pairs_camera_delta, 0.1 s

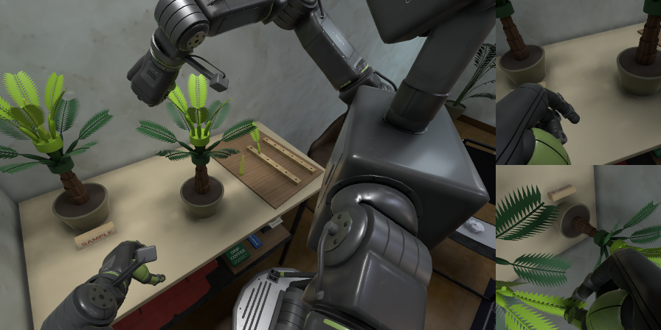R -199 -166 562, -18 -15 97, -70 71 -2, 0, tips 16 41 124, 18 53 126, 6 45 63, -10 43 56, -22 42 51. L -214 222 535, 31 46 83, 63 56 -54, 40, tips 15 -9 124, 15 -85 125, 7 -43 74, -10 -40 66, -21 -39 59. Base. Camera 745, 9 -75 -66

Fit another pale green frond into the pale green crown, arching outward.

R: position x=-1 y=+4 z=+3 rotation rx=+0.2 ry=+0.7 rz=-0.8 grip=+1 thumb thumb_x=+3 thumb_y=+14 thumb_z=-5 index index_x=+1 index_y=-15 index_z=-6 middle middle_x=+0 middle_y=+0 middle_z=+0 ring ring_x=+0 ring_y=+0 ring_z=+0 little little_x=+0 little_y=+0 little_z=+0 | L: position x=+0 y=+0 z=+0 rotation rx=+0.0 ry=+0.0 rz=+0.1 grip=+1 thumb thumb_x=+0 thumb_y=+1 thumb_z=+0 index index_x=+0 index_y=+0 index_z=+0 middle middle_x=+0 middle_y=+0 middle_z=+0 ring ring_x=+0 ring_y=+0 ring_z=+0 little little_x=+0 little_y=+0 little_z=+0 | base forward=+0 left=+0 turn_left=+0.0
